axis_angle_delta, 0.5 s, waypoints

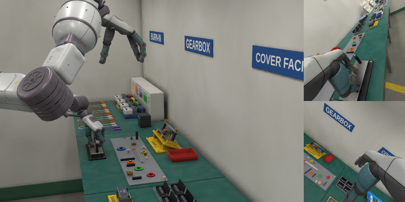R 630 -289 540, 0 0 -100, 100 0 0, 119, tips 21 -14 152, 30 130 154, 6 130 155. L 607 198 36, 4 -7 -100, -59 80 -8, 0, tips 24 -43 133, 27 -70 134, 9 -56 79. Base. Camera 266 -1655 691, 32 92 -22, 94 -34 -2

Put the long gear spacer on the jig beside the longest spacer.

right position: -0.1 0.1 0.0; rotation: -0.87 -0.50 0.06 0.1
left position: 0.0 0.0 0.8; rotation: 0.05 0.04 -1.00 0.5; gripper: 0.3; thumb: 0.0 0.2 0.0; index: 0.0 -0.2 0.0; middle: 0.0 0.0 0.0
base: 0.0 0.0 0.0
